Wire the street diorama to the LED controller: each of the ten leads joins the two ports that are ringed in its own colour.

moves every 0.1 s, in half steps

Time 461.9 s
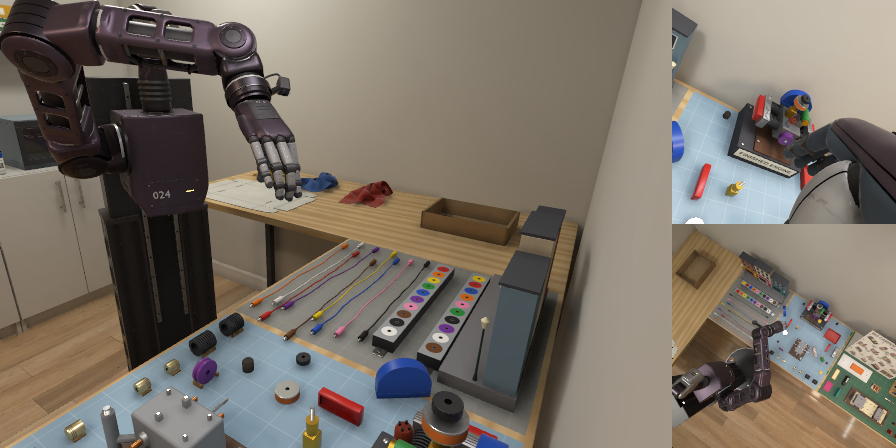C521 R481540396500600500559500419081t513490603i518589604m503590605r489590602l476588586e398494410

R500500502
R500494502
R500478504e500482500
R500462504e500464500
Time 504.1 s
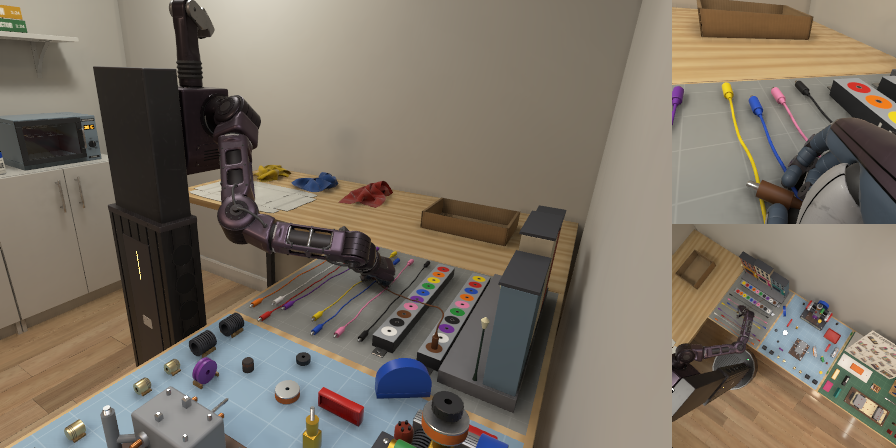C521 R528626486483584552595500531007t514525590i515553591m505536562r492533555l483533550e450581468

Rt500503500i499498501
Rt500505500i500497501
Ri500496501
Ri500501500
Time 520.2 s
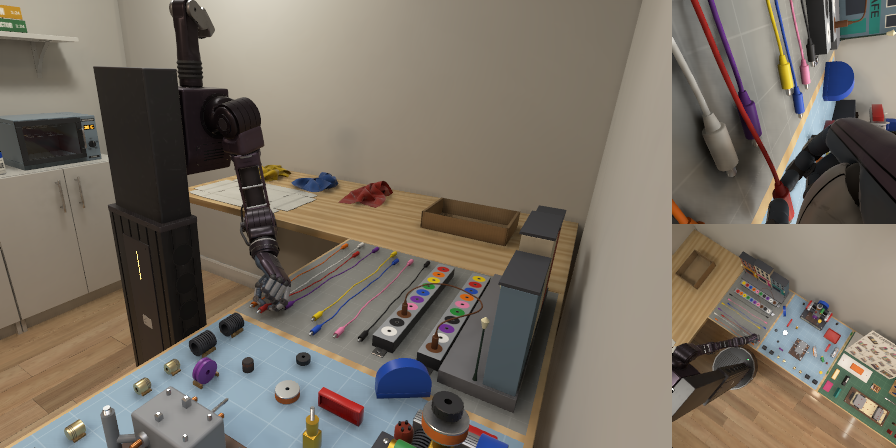C521 R467620438467577446585500448002t515528590i515549592m506537553r492535548l482534543e448609533

R502496502500502500500t501505498i501495498
R512488504504504498500t501507497i502493497
R528476509510508494500i502493496r500501499
R550460514516514487500t501508497i501492496l500501499e598476489
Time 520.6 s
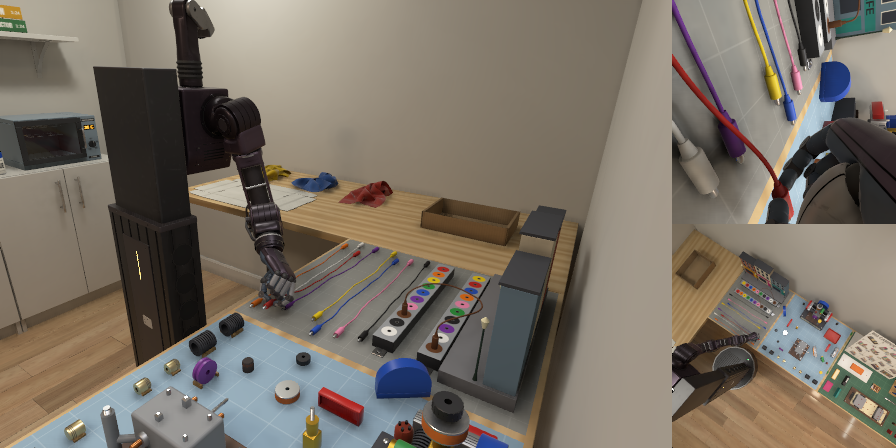C521 R471617439467581451583500444002t515529590i517549592m506537553r491536548l482535543e453608532

R567446518523520483500e640452490
R577438522525522481500e668420495
R577438522525522479500t501508496e672390503
R575440522525522477500e656370509
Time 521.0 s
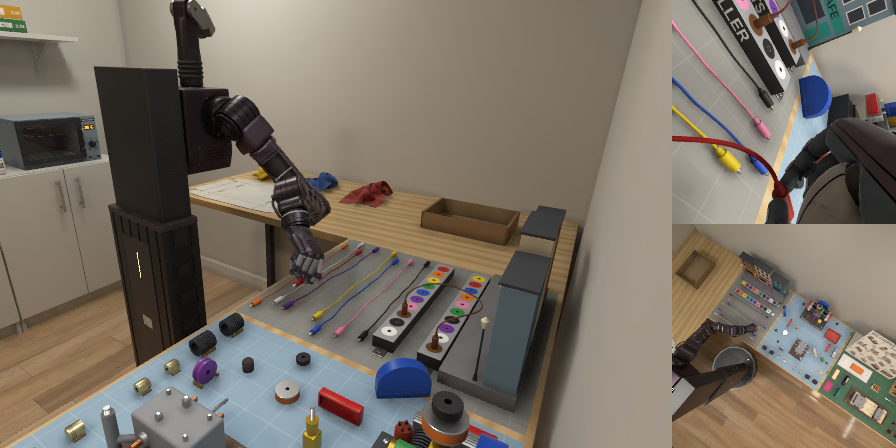C521 R488605444474592471573499431002t515529591i515549592m506537553r491536547l482536543e486592531

R577444522523524477500e626362512
R579452525521524477500e593364521
R587458527521522475500t501509495i502491495e571366524
R591468527521522475500t501511495i502490494e553368526
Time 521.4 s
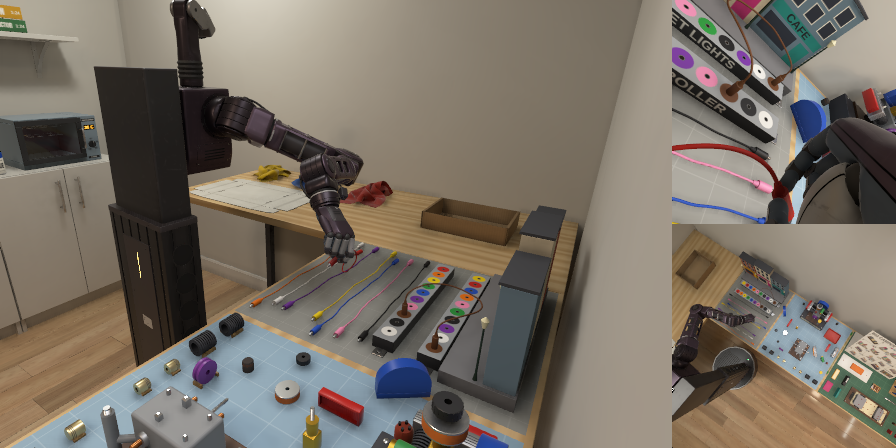C521 R506595449488599490560499420002t515529590i515549592m506537553r491536547l482536543e508563534

R597476529519522473500t501513494i502488493e533390525
R601482531517522471500t502514493i503487492e515426526
R603486531515522470500t502515491i503485490e507448526
R603490531515522470500t503516490i502483488e503460522
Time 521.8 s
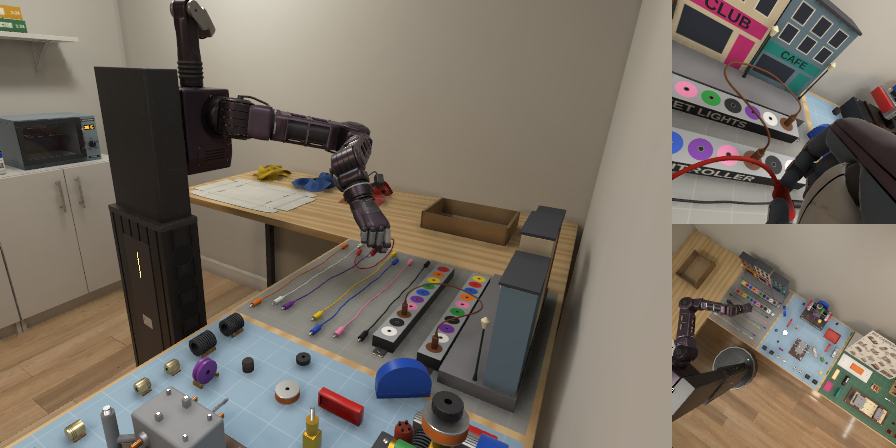C521 R528592455508600503546499411002t515529591i515549592m506537553r491536547l482536543e512545540

R603490533513522470500
R601490531511522470500i504484489
R603490533511522468500
R601490533511522468500
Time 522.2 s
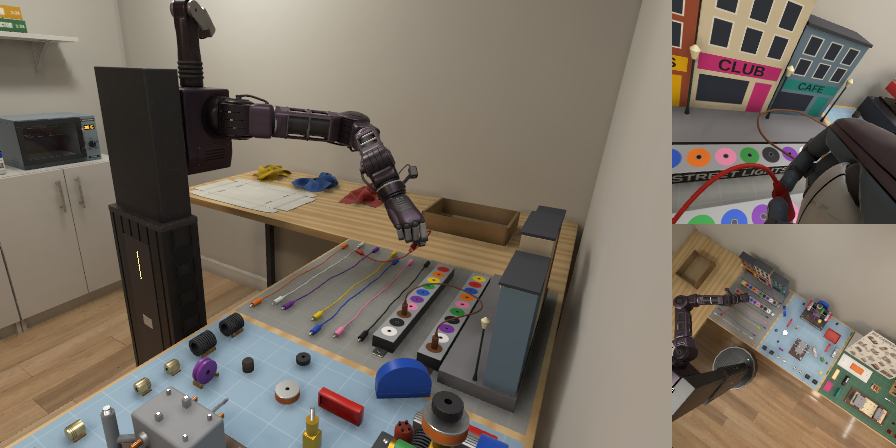C521 R551590462530595508530499405002t515529591i515549592m506537553r491536547l482536543e512539544

R599490533509522466500
R595494531507522466500
R593500529505522466500
R581510523503522466500
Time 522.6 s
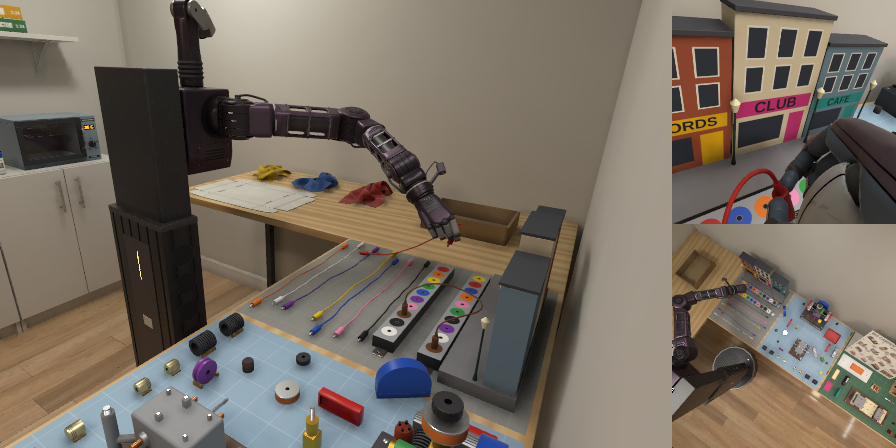C521 R573589468552585506514498401002t515529591i515549592m506537553r491536547l482536543e512536545

R567520518503522466500
R554534512503522466500
R540546505501522468500
R530558499499520470500
